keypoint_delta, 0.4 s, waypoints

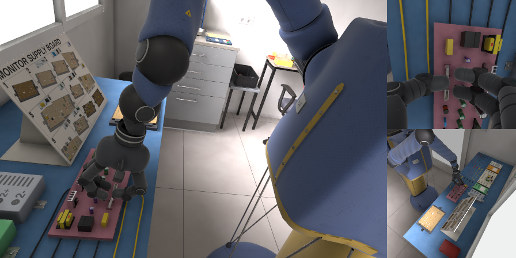R -122 477 407, -22 97 -1, -97 -22 -3, 5, tips 0 -15 159, 15 13 160, -15 13 160. Camera 531, 9 53 84, 99 -17 0

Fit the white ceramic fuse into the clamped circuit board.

R500535502504501501495499501t500500500i500501500m500501500
